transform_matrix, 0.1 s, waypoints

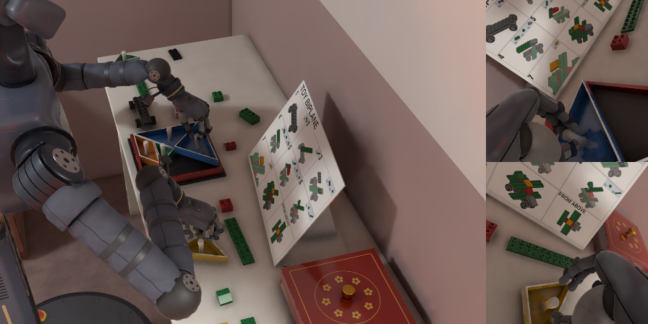R 384 -132 74, 0 0 -100, 94 -34 0, 36, tips 15 22 124, 24 72 126, 6 72 126, -10 40 66, -21 39 59. L 481 245 67, 6 -6 -100, -75 66 -8, 6, tips 15 -35 124, 24 -56 125, 6 -57 125, -10 -42 56, -22 -42 51. Camera 108 -1206 1304, 25 70 -67, 94 -33 1
right matrix: 0.340 0.941 -0.002 0.384 0.941 -0.340 0.002 -0.132 0.002 -0.002 -1.000 0.074; gripper: 0.036; thumb: 0.015 0.022 0.124; index: 0.024 0.072 0.126; middle: 0.006 0.072 0.126; ring: -0.010 0.040 0.066; little: -0.021 0.039 0.059
left matrix: -0.663 -0.746 0.055 0.481 -0.748 0.661 -0.056 0.245 0.005 -0.078 -0.997 0.067; gripper: 0.006; thumb: 0.015 -0.035 0.124; index: 0.024 -0.056 0.125; middle: 0.006 -0.057 0.125; ring: -0.010 -0.042 0.056; little: -0.022 -0.042 0.051

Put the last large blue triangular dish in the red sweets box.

right matrix: 0.338 0.941 -0.001 0.384 0.941 -0.338 0.002 -0.132 0.002 -0.001 -1.000 0.074; gripper: 0.035; index: 0.024 0.073 0.126; middle: 0.006 0.072 0.125; ring: -0.010 0.041 0.065; little: -0.022 0.039 0.059
left matrix: -0.664 -0.746 0.050 0.482 -0.748 0.662 -0.051 0.245 0.005 -0.071 -0.997 0.060; gripper: 0.000; thumb: 0.016 -0.047 0.120; index: 0.022 -0.050 0.123; middle: 0.005 -0.051 0.122; little: -0.021 -0.041 0.052
